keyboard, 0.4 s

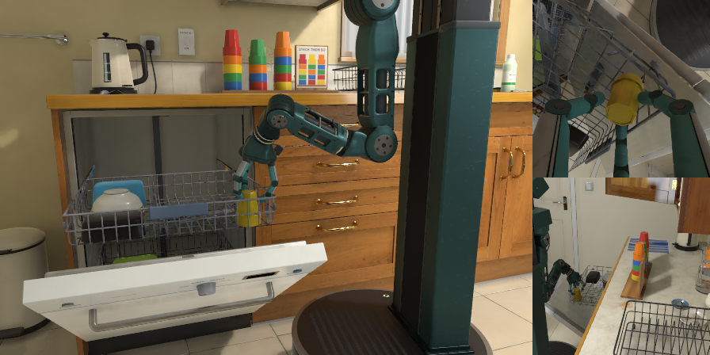R -49 244 1033, -24 97 3, 39 12 -91, 55, tips 0 -36 152, 31 18 152, -31 18 153. Base. Camera 890, 0 19 98, 100 1 0

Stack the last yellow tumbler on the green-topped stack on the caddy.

> f1 x10 thumb 0 6 1 index -1 -1 0 middle 2 0 -1
